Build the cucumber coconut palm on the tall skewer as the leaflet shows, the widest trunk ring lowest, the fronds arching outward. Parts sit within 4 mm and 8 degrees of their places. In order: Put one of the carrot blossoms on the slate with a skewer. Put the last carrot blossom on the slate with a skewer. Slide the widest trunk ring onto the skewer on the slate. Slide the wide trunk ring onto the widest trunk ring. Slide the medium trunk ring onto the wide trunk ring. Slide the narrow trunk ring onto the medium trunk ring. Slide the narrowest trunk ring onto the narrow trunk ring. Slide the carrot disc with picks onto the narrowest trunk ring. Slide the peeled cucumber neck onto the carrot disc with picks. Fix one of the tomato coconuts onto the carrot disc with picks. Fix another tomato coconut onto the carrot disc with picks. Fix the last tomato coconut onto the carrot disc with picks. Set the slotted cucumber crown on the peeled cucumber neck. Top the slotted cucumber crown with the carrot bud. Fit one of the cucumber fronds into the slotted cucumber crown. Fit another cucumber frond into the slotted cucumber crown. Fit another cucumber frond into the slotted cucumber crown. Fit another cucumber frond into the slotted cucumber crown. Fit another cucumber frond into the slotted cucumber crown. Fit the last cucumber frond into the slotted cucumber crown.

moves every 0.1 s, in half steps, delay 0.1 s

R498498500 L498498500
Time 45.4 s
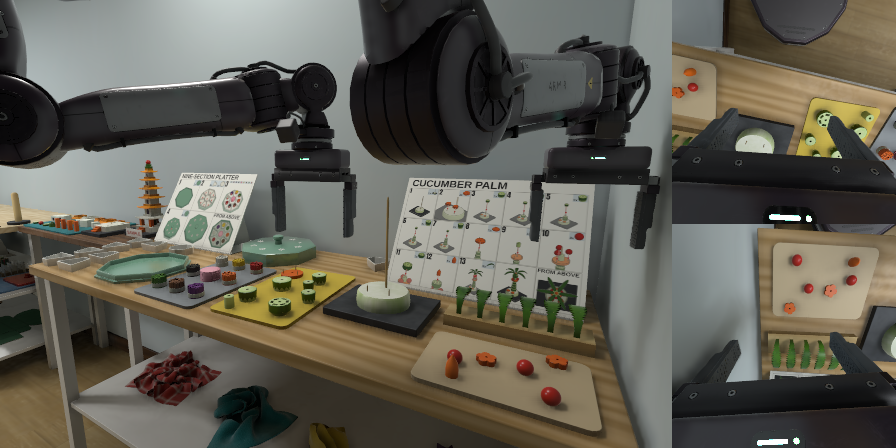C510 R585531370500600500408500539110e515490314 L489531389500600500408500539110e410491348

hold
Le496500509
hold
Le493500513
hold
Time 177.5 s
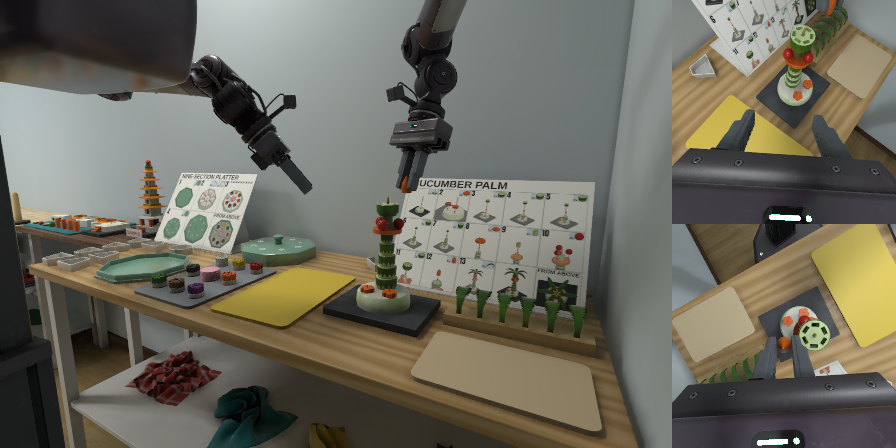C510 R532515423473594479439500579017e543421369 L485517432564577505508500400070e371454460

R493498537
R495500515
hold
hold
hold
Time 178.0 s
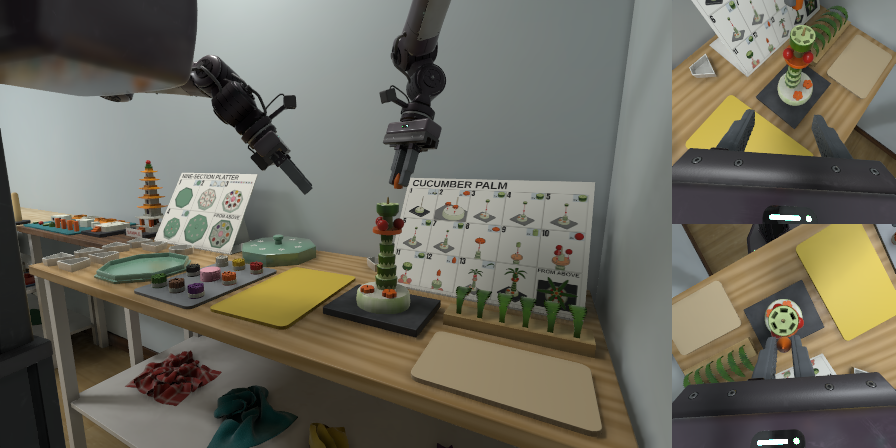C510 R530514433473594479439500579017e539420379 L485517432564577505508500400070e372454460

R489500494
R478502485
R472504478502500498500
R472508478
R479512484
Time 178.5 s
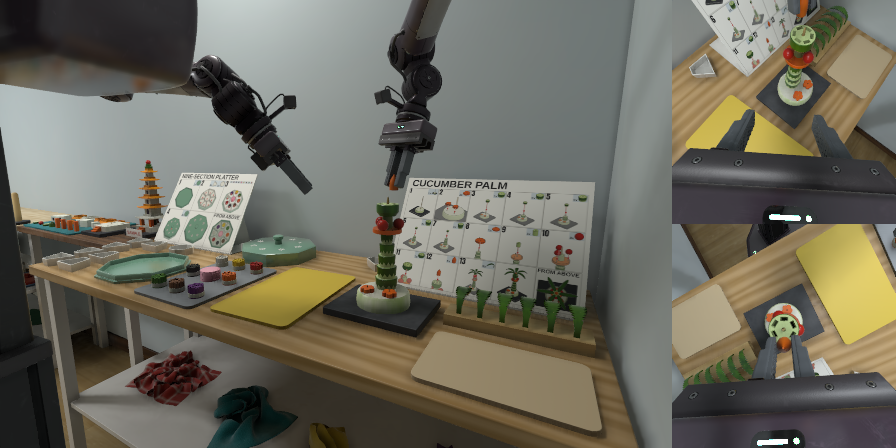C510 R527515431473594479439500579017e541421375 L485517432564576505508500400070e371454460

R487514491
R495516497
R496518499
R496516499
R496514497
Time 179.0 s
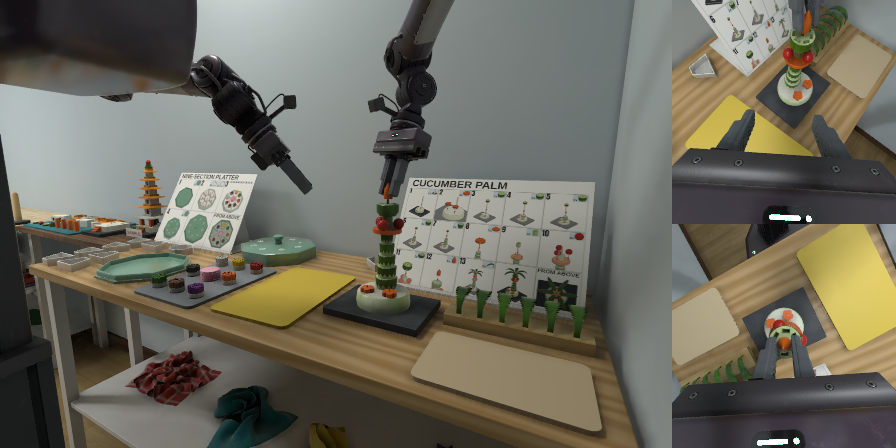C510 R524520429473594480439500579017e542423374 L485517432564577505508500400070e371454460

hold
hold
hold
R498498500500500500516
hold
hold
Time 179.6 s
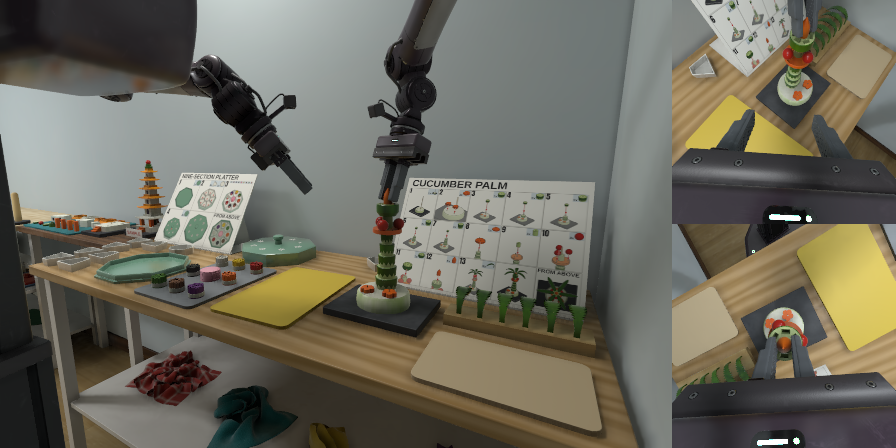C510 R525522429473594480439500579017e542424375 L485517431564576505508500400070e371454460

R496498497
hold
hold
R498496500
R505490505
R516482513
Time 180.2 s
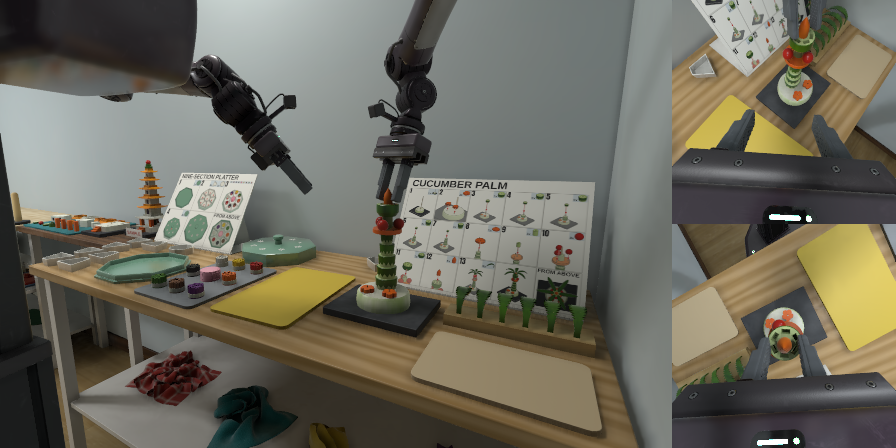C510 R525522429473594480439500579033e542424374 L485517431564576505508500400070e371454460

R529476520
R537474520500498498500
R540494502503494495500
R543522480505490493500e503502495
R549548457508484489500e513508474
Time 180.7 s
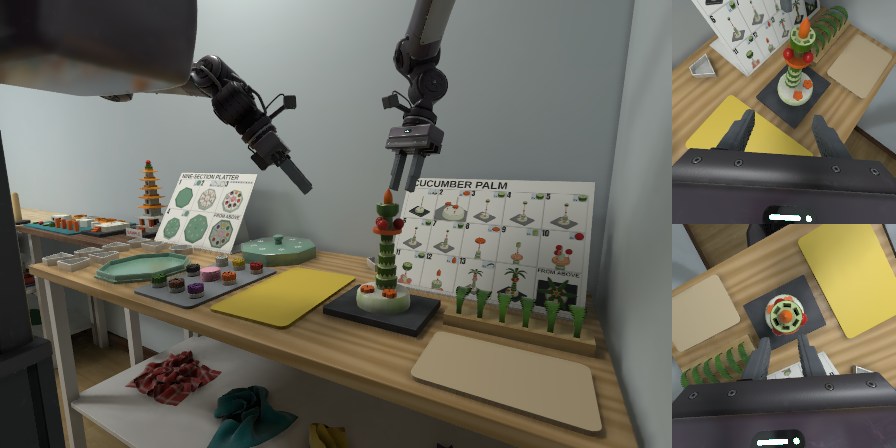C510 R533518433475595480437500578033e540422378 L485517432564576505508500400070e371454460

R556564446513480486496
R554576446515478485500e522538449
R551584451515478485500e520550451
R546588456515478487500e515550458
R542590462515480487500e508550461
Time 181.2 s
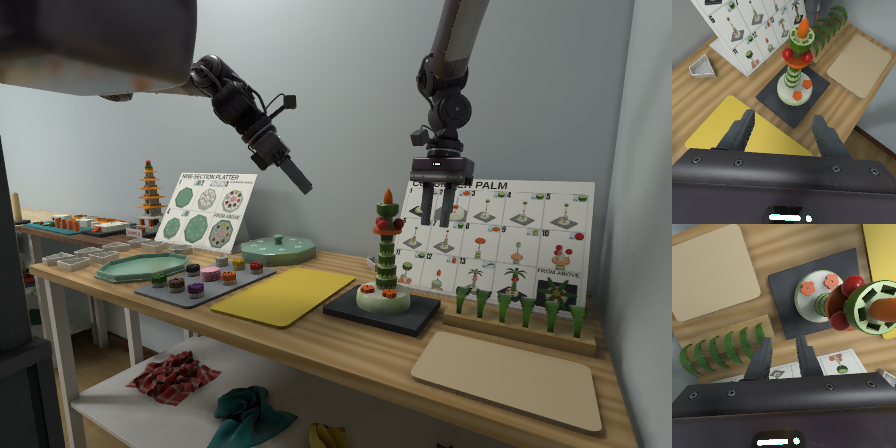C510 R548536420489599488424500565029e546429365 L485517431564576505507501400070e371454460

R538586465515480489500
R533574468514482491500
R523552478512488492500
R513532484507494495500
R504512493
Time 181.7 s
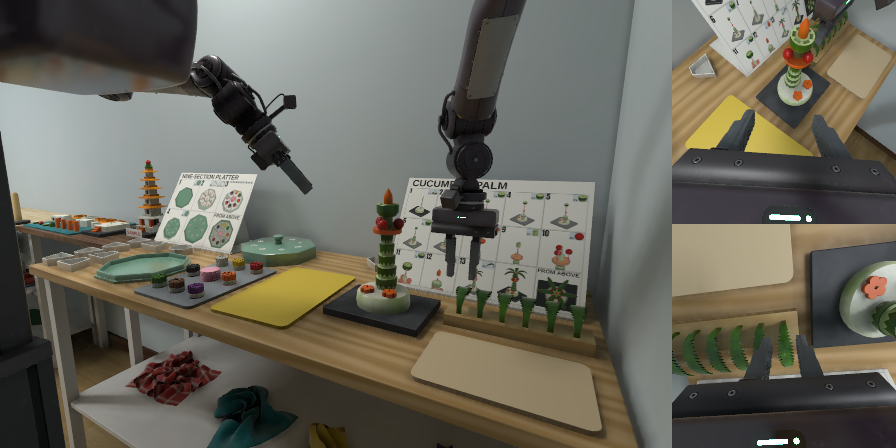C510 R558558411499600499414500552029e547439356 L485517431564577505508500400070e371454460

R498502498502498498500
hold
R498498500500500500500
R498496500
R496498499
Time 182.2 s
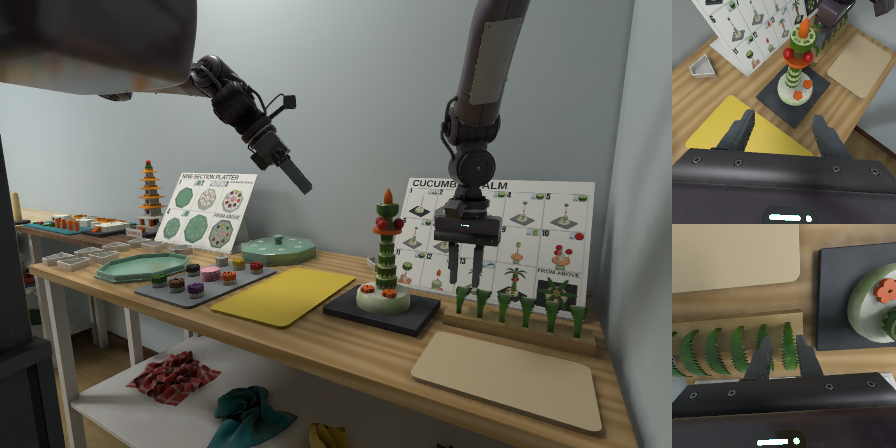C510 R559560411500600501413500550029e547440355 L485517432564576505508500400070e371454460

R494508499
R493520503
R496526509
R501526516498502500500
R506518522
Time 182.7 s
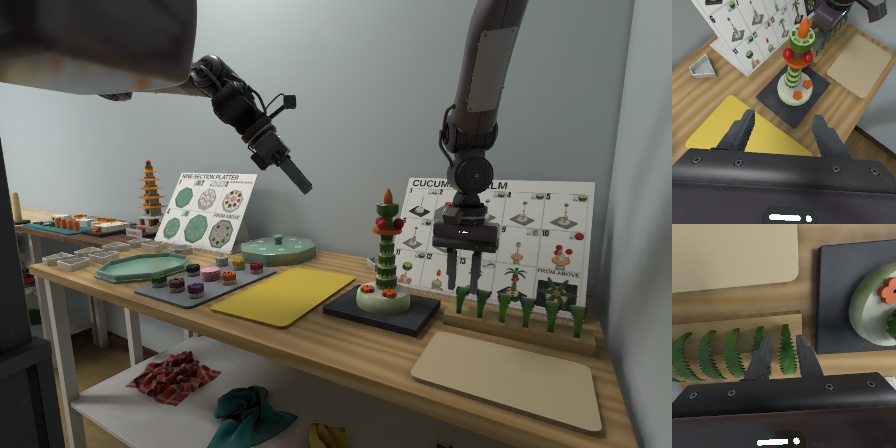C510 R559564412500600501413500550029e547442358 L485517431564577505508500400070e371454460

R511508527500500500500
R511502525
R509498518
R504498509
hold
